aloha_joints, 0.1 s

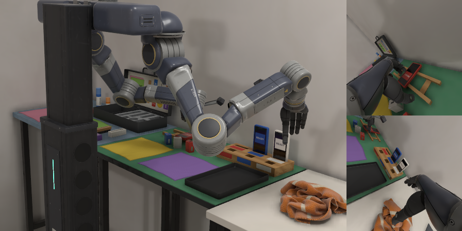R joints 94 53 -58 93 78 -92 -45, 388 -456 204, 0 0 -100, 86 50 0, 96, tips 15 -12 123, 21 106 124, 4 106 125, -13 107 122, -28 104 102. L joints 3 43 -73 73 -11 -110 115, 530 92 82, 27 21 -94, -48 -82 -32, 71, tips 16 -3 125, 23 -90 126, 6 -90 125, -10 -41 66, -22 -38 59. Torso joints 635. Base. Camera -834 -1268 628, 65 72 -25, 74 -67 2
[0.052, 0.759, -1.280, 1.265, -0.199, -1.916, 2.002, 0.74, 0.016, -0.003, 0.125, 0.023, -0.090, 0.126, 0.006, -0.090, 0.125, -0.010, -0.041, 0.066, -0.022, -0.038, 0.059, 1.638, 0.920, -1.013, 1.625, 1.353, -1.604, -0.784, 1.00, 0.015, -0.012, 0.123, 0.021, 0.106, 0.124, 0.004, 0.106, 0.125, -0.013, 0.107, 0.122, -0.028, 0.104, 0.102, 0.635, 0.000, 0.000, 0.000]

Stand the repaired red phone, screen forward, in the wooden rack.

[0.080, 0.747, -1.201, 1.253, -0.178, -1.916, 2.064, 0.75, 0.015, -0.003, 0.125, 0.023, -0.090, 0.126, 0.006, -0.090, 0.125, -0.010, -0.041, 0.065, -0.021, -0.038, 0.059, 1.638, 0.920, -1.013, 1.625, 1.353, -1.604, -0.784, 1.00, 0.015, -0.012, 0.123, 0.021, 0.106, 0.124, 0.004, 0.106, 0.125, -0.013, 0.107, 0.122, -0.028, 0.104, 0.102, 0.635, 0.000, 0.000, 0.000]
